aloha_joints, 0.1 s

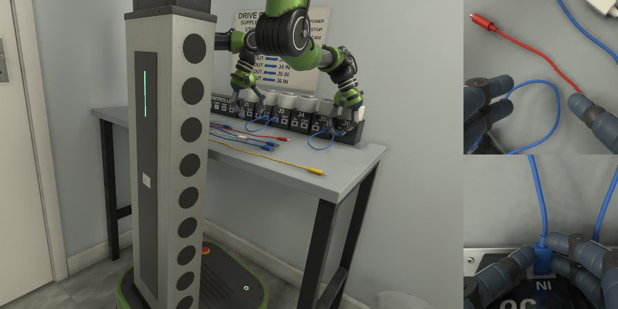R joints -6 -10 99 -33 -81 -98, 422 -230 870, 2 11 -99, -32 94 10, 8, tips 0 -12 145, 12 12 146, -12 14 147. L joints -52 -21 115 8 -113 13, 225 12 901, 21 -26 -94, -73 60 -33, 46, tips 0 32 145, 12 -31 147, -12 -31 147. Torso joints 772. Base. Camera -486 -664 1062, 65 69 -32, 74 -66 8
[-0.913, -0.370, 2.006, 0.145, -1.978, 0.228, 0.36, 0.000, 0.032, 0.145, 0.012, -0.031, 0.147, -0.012, -0.031, 0.147, -0.106, -0.168, 1.736, -0.581, -1.407, -1.717, 0.06, 0.000, -0.012, 0.145, 0.012, 0.012, 0.146, -0.012, 0.014, 0.147, 0.772, 0.000, 0.000, 0.000]

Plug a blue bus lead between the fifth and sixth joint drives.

[-0.909, -0.371, 2.007, 0.147, -1.977, 0.233, 0.37, 0.000, 0.033, 0.145, 0.012, -0.031, 0.147, -0.012, -0.031, 0.147, -0.108, -0.169, 1.741, -0.580, -1.410, -1.716, 0.00, 0.000, 0.002, 0.139, 0.012, 0.001, 0.141, -0.012, 0.000, 0.142, 0.772, 0.000, 0.000, 0.000]
